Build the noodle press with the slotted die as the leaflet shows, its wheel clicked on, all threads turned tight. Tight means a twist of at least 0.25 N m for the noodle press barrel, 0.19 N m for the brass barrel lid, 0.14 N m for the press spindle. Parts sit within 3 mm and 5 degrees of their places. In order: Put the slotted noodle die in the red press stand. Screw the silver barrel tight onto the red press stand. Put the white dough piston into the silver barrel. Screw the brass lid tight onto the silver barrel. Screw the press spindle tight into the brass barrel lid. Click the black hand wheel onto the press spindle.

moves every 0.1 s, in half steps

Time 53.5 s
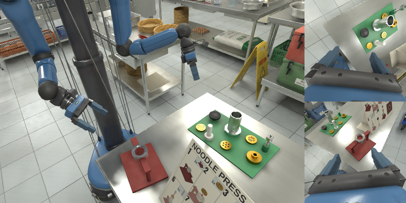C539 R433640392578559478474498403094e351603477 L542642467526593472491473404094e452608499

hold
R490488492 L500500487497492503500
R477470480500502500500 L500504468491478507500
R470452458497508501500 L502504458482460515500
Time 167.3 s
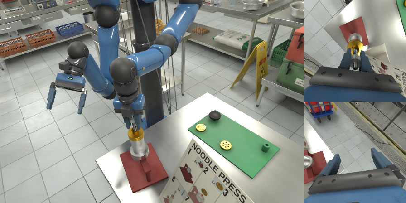C539 R408613381480562424407465496094e429648460 L470630373500600500596500474027e504586445

L501500504500608500500
L501500504500608500500
L501500503500610500500
L501500503498610499500
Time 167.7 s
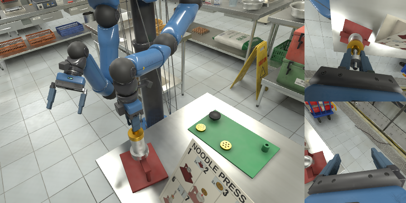C539 R408613381480562424407465496094e429648460 L470630374500600500545500411027e504586445

L501500503498608499500
L501500503500608500500
L501500503500608500500
L501500503500610500500
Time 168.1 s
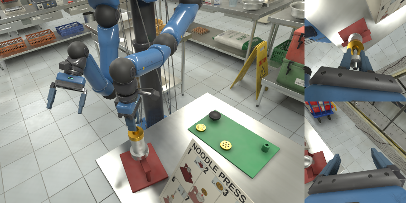C539 R408613381480562424407465496094e429648460 L470630374500600500464500407027e504586445

L502500501500610500500
L502500501500602500513
L502500501500562500500
L502500501500520500500
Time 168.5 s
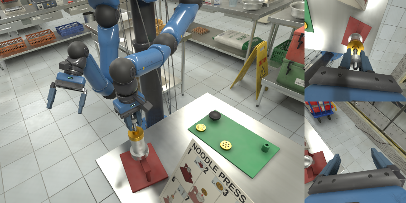C539 R408613381480562424407465496094e429648460 L470630374500600501418500443028e504586445

hold
hold
hold
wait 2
L500500500500454500500
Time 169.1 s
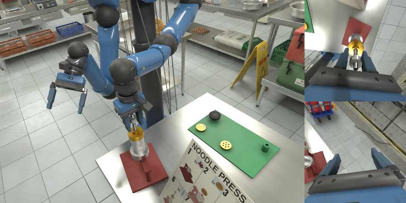C539 R408613381480562424407465496094e429648460 L470630374500600501418500443040e504586445

L500500500500408500500
L500498500500392500500
L500498500500392500500
L499500502500392500500
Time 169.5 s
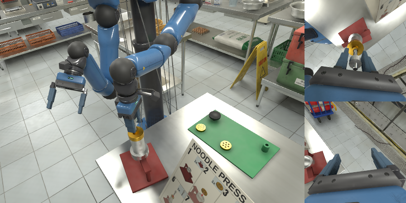C539 R408613381480562424407465496094e429648460 L470630374500600500480500402040e504586445

L499500502500390500500
L500500500500390500500
L500500500500392500500
L500498500500392500500
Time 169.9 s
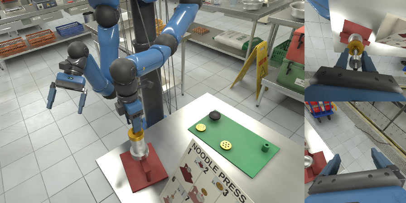C539 R408613381480562424407465496094e429648460 L470630374500600500560500420040e504586445

L499498502500392500500
L501500503500392500500
L502500501500390500500
L500500500500392500500
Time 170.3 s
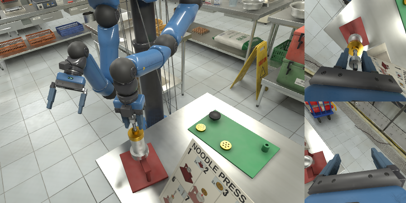C539 R408613381480562424407465496094e429648460 L470630374500600500600500491040e504587445

L500500500500392500500
L500500500500392500500
L500498500500390500500
L500498500500390500500
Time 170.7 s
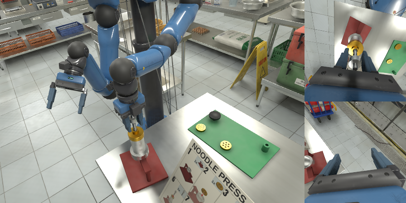C539 R408613381480562424407465496094e429648460 L470630374500600500573500568040e504586445

L500500500500392500500
L500500500500392500500
L499498502500392500500
L499498502500392500500
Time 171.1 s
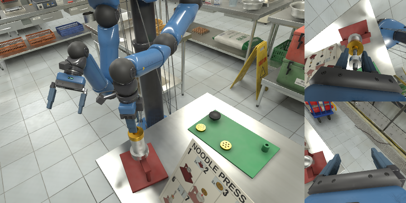C539 R408613381480562424407465496094e429648460 L470630374500600500499500600040e504586445

L500500500500390500500
L500500500498390499500
L502498501498400499500
L501500503500438500500
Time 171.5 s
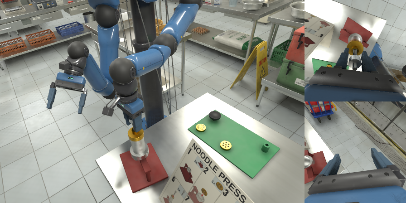C539 R408613381480562424407465496094e429648460 L470630374500600500427500568040e504586445

L500500500
L500500500
L500498500500500500477
hold
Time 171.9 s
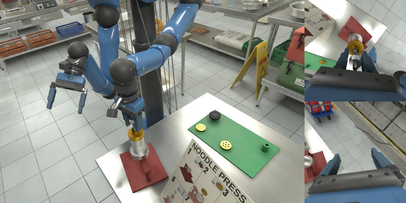C539 R408613381480562424407465496094e429648460 L470630374500600500420500561040e504586445

hold
hold
hold
hold
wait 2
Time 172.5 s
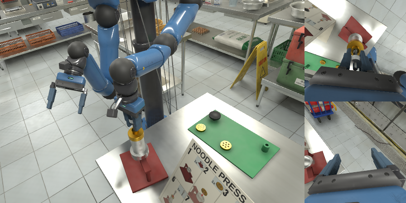C539 R408613381480562424407465496094e429648460 L470630374500600500420500561027e504586445

L499500502500546500500
L499500502500594500500
L499500502500608500500
L499500502500608500500
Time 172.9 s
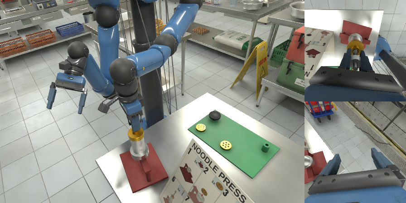C539 R408613381480562424407465496094e429648460 L470630374500600500465500594027e504586445

L499500502500608500500
L499500502500610500500
L499500502500610500500
L499500502500608500500
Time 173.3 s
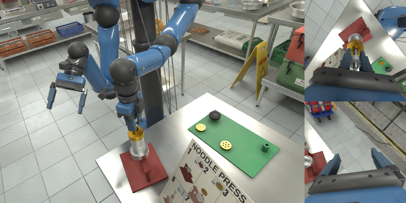C539 R408613381480562424407465496094e429648460 L470630374500600500546500589027e504587445

L499500502500608500500
L499500502500610500500
L499500502500610500500
L499500502500608500500
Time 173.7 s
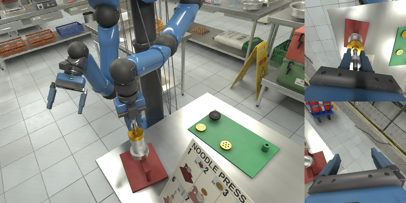C539 R408613381480562424407465496094e429648460 L470630374500600500597500525027e504587445

L499500502500608500500
L501500503500610500500
L501500503500608500500
L501500503500608500500
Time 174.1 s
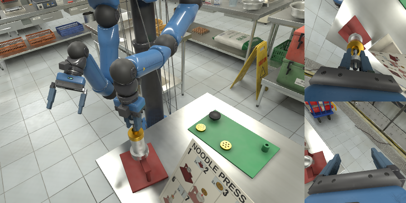C539 R408613381480562424407465496094e429648460 L470630374500600500584500445027e504587445

L501500503500610500500
L501500503500610500500
L501500503500608500500
L501500503500608500500
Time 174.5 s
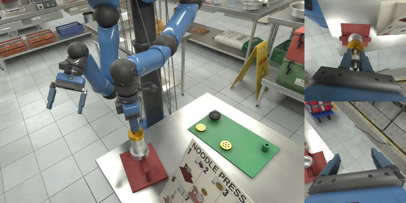C539 R408613381480562424407465496094e429648460 L470631374500600500515500401027e504587445

L501500503500608500500
L501500503500610500500
L501500503500610500500
L501500503500602500513
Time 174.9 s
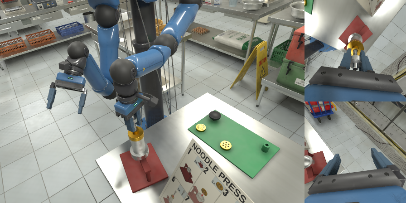C539 R408613381480562424407465496094e429648460 L470631374500600500436500423027e504586445

L502500501500562500500
L502498501500520500500
L500498500
hold
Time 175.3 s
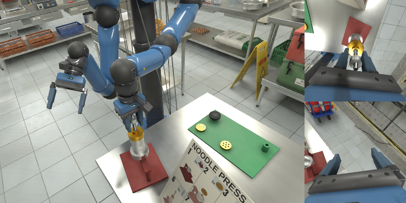C539 R408613381480562424407465496094e429648460 L470631374500600501418500443040e504586445

hold
L500498500500454500500
L500498500500408500500
L499500502500392500500
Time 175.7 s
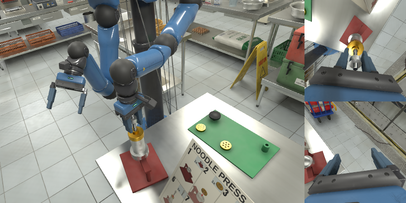C539 R408613381480562424407465496094e429648460 L470631374500600500442500419040e504586445

L501500503500392500500
L502500501500390500500
L500500500500390500500
L500500500500392500500
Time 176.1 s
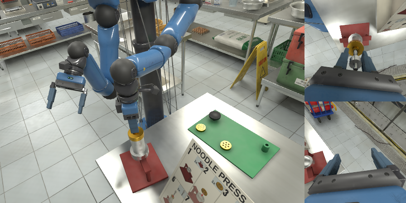C539 R408613381480562424407465496094e429648460 L470631374500600500522500402040e504587445

L500500500500392500500
L500500500500392500500
L499498502500392500500
L499498502500392500500
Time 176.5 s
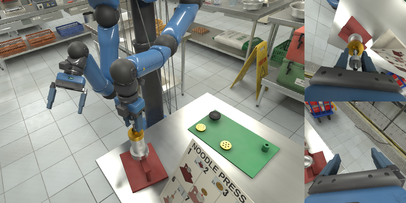C539 R408613381480562424407465496094e429648460 L470631374500600500587500451040e504587445

L500500500500390500500
L500500500500390500500
L502498501500392500500
L502498501499392502500
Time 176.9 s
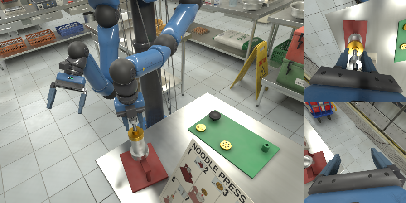C539 R408613381480562424407465496094e429648460 L470631374500600500595500532040e504587445

L500500500499390502500
L499500502500392500500
L500498500500392500500
L500500500500390500500
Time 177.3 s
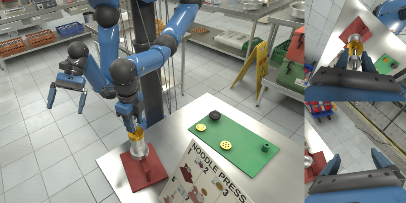C539 R408613381480562424407465496094e429648460 L470631374500600500540500592040e504587445

L500500500500392500500
L500498500500392500500
L500498500499392502500
L499500502499392502500
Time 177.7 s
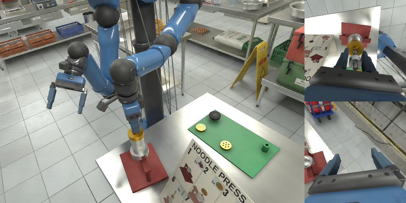C539 R408613381480562424407465496094e429648460 L470630374500600500459500591040e504587445

L501500503500398500500
L500500500500436500500
hold
hold
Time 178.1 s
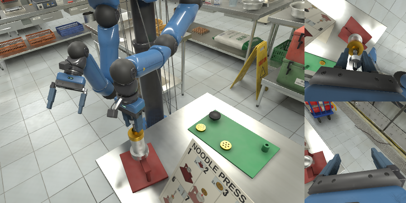C539 R408613381480562424407465496094e429648460 L470631374500600500420500561040e504587445

L501498503500500500477
hold
L500500500
hold
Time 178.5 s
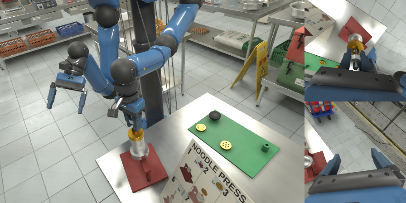C539 R408613381480562424407465496094e429648460 L470631374500600500420500560027e504587445

hold
hold
hold
L498500499500548500500
L498500499500594500500
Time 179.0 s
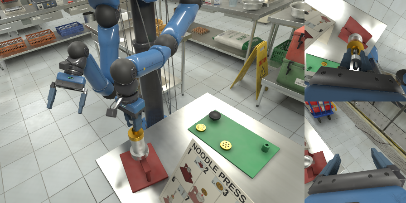C539 R408613382480562424407465496094e429648460 L470631374500600500430500572027e504587445

L498500499500608500500
L498500499500610500500
L497500501500608500500
L497500501500608500500
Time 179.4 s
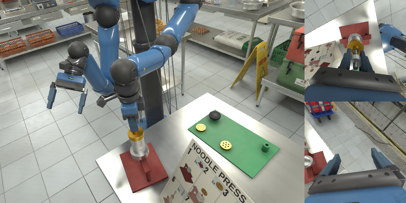C539 R408613381480562424407465496094e429648460 L470631374500600500506500600027e504587445

L497500501500610500500
L497500503498610499500
L497500503500610500500
L499500504500610500500
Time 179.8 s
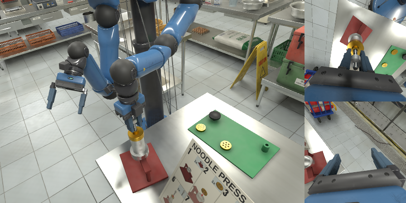C539 R408613381480562424407465496094e429648460 L470631373500600500578500562027e504586445

L499500504498610499500
L499500504500608500500
L499500504500608500500
L501500504500610500500
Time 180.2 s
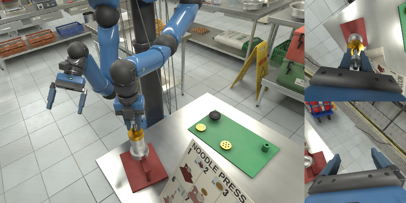C539 R408613381480562424407465496094e429648460 L470631373500600500599500484027e504586445

L501500504500610500500
L501500504500610500500
L501500504500608500500
L501500504500608500500
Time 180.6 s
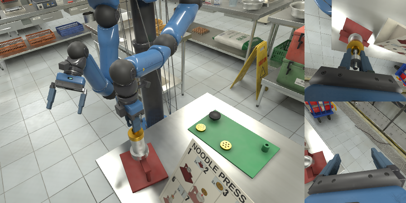C539 R408613381480562424407465496094e429648460 L470631373500600500554500416027e504586445

L503500503500610500500
L503500503500610500500
L503500503500608500500
L503500503500608500500
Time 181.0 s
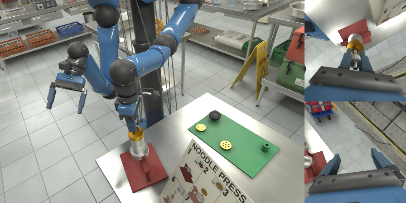C539 R408613381480562424407465496094e429648460 L470631374500600500473500404027e504587445

L504500501500610500500
L502500501500602500513
L502500501500562500500
L502500501500522500500
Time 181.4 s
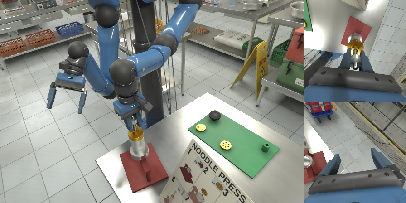C539 R408613382480562424407465496094e429648460 L470631374500600500418500442027e504587445

hold
hold
hold
hold
hold
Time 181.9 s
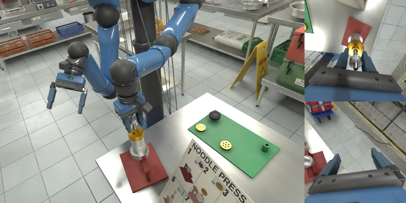C539 R408613381480562424407465496094e429648460 L470631374500600500417500444040e504587445

L500500500500456500500
L500500500500412500500
L500498500500400500500
L500498500500400500500
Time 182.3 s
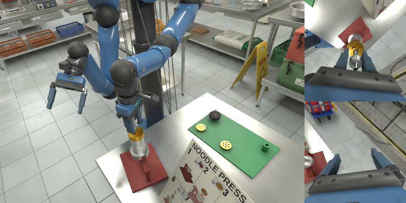C539 R408613381480562424407465496094e429648460 L470631374500600500466500406040e504587445

L500498500500398500500
L500500500500398500500
L500500500500398500500
L501500503500398500500
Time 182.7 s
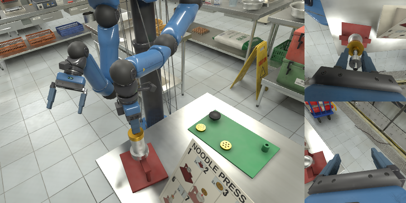C539 R408613381480562424407465496094e429648460 L470631374500600500542500409040e504587445

L501498503500400500500
L500498500500400500500
L500500500500398500500
L500500500500398500500
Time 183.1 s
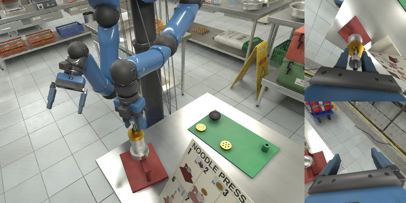C539 R408613381480562424407465496094e429648460 L470631374500600500594500465040e504587445

L500500500500398500500
L500498500500400500500
L499498502500400500500
L499498502499398502500
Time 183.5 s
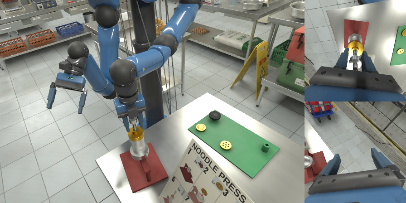C539 R408613381480562424407465496094e429648460 L470631374500600500591500541040e504587445

L500500500499398502500
L502500501500398500500
L502500501500398500500
L500500500500400500500
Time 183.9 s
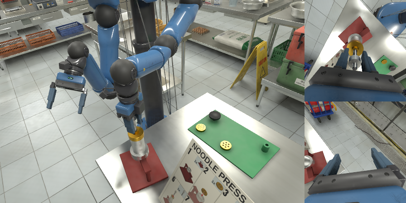C539 R408613381480562424407465496094e429648460 L470631374500600500535500594040e504588445

L500500500500400500500
L499498502500406500500
L499500502500442500500
L500500500500480500500
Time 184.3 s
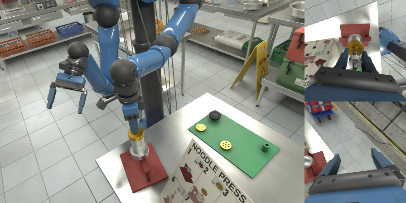C539 R408613381480562424407465496094e429648460 L470631374500600500481500598040e504587445

hold
L500498500500500500477
hold
hold
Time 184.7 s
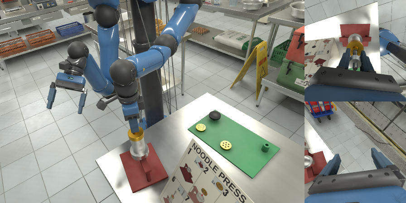C539 R408613381480562424407465496094e429648460 L470631374500600500481500598027e504587445

hold
hold
hold
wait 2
L499500502500546500500
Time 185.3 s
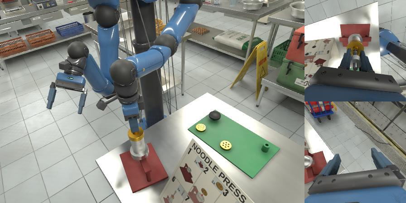C539 R408613381480562424407465496094e429648460 L470631374500600500486500599027e504587445

L499500502500590500500
L499500502500604500500
L499500502500604500500
L499500502500604500500
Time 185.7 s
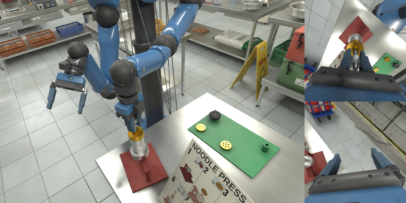C539 R408613381480562424407465496094e429648460 L470631374500600500560500580027e504587445

L499500502500604500500
L499500502500606500500
L499500502500606500500
L499500502500604500500
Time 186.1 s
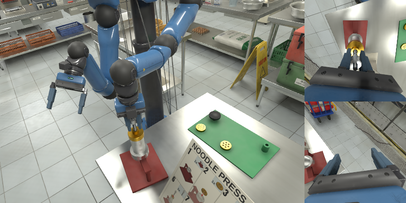C539 R408613381480562424407465496094e429648460 L470631374500600500599500511027e504587445

L499500502500604500500
L499500502500606500500
L499500502500606500500
L499500502500604500500
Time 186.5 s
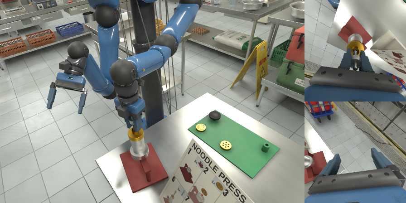C539 R408613381480562424407465496094e429648460 L470631374500600500577500436027e504587445

L501500503500604500500
L501500503500606500500
L499500502500606500500
L499500502500604500500
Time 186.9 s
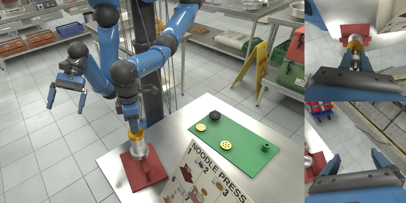C539 R408613381480562424407465496094e429648460 L470632374500600500507500400027e504587445

L499500502500604500500
L499500502500604500500
L499500502500604500500
L501500503500606500500
